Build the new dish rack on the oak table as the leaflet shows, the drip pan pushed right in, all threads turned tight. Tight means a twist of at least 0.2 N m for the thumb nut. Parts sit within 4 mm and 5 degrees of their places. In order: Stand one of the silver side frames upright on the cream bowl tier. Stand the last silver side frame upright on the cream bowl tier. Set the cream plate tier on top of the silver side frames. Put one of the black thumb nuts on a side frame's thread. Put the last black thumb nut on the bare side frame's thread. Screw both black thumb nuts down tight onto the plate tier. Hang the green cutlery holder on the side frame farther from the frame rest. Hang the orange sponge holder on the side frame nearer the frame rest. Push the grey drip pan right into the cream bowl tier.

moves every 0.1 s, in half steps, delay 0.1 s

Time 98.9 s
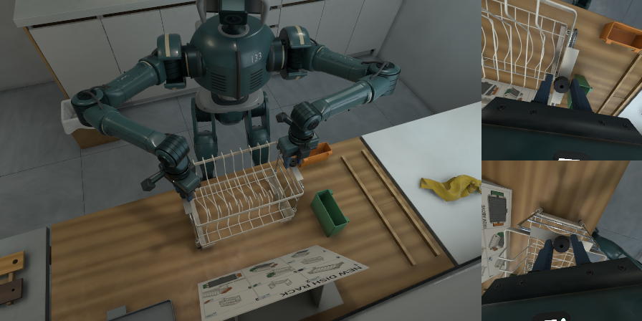C554 R464692355500600500417500556034e403646397 L547692384500600500589500546034e609639425

R500500500500388500500 L500500500500388500500e500486504
R500500500500388500500 L500500500500388500500
R500500500500388500500 L500500500498390500500
R500500500500388498500 L500500500498390500500e498486504
R500500500500388498500 L500500500500388500500
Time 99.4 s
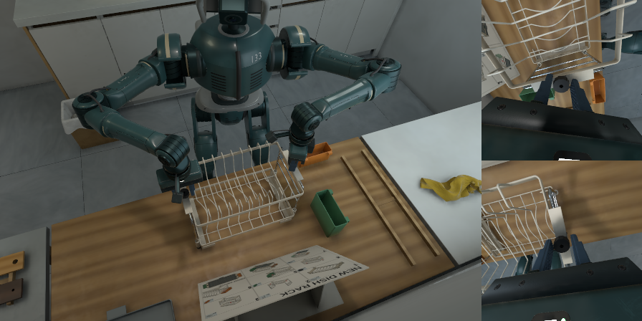C554 R464692355500600500410500457034e403648396 L547692384500600500506500600034e609637426

R500500500500390500500e498498502 L500500500500388500500e496482504
R500500500498388500500 L500500500500390500500
R500500500498388500500 L500498500500390500500
R500500500500388500500 L500500500500390500500
R500500500500388500500 L500500500498388500500e496480506
